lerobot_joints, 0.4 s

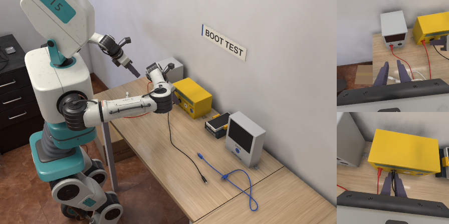R joints 90 14 -100 88 -117 70 74, 573 0 54, 47 6 -88, 14 -99 0, 11. L joints 73 54 -67 137 -123 100 81, 442 214 137, 53 7 -85, 13 -99 0, 30. Torso joints 331. Base. Camera -67 -1217 1109, 34 69 -63, 90 -44 0
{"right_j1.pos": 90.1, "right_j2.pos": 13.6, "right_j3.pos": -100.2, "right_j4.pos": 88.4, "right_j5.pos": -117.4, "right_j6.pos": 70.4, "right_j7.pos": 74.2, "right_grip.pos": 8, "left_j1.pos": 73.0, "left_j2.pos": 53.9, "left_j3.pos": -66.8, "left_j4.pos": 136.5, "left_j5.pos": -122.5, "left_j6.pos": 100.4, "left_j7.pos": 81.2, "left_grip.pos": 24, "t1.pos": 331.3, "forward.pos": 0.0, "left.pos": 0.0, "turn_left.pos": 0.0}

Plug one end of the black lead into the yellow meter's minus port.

{"right_j1.pos": 90.1, "right_j2.pos": 14.6, "right_j3.pos": -100.6, "right_j4.pos": 90.8, "right_j5.pos": -120.3, "right_j6.pos": 70.2, "right_j7.pos": 76.6, "right_grip.pos": 0, "left_j1.pos": 73.0, "left_j2.pos": 53.9, "left_j3.pos": -66.8, "left_j4.pos": 136.5, "left_j5.pos": -122.5, "left_j6.pos": 100.4, "left_j7.pos": 81.2, "left_grip.pos": 24, "t1.pos": 331.3, "forward.pos": 0.5, "left.pos": 0.1, "turn_left.pos": 0.0}
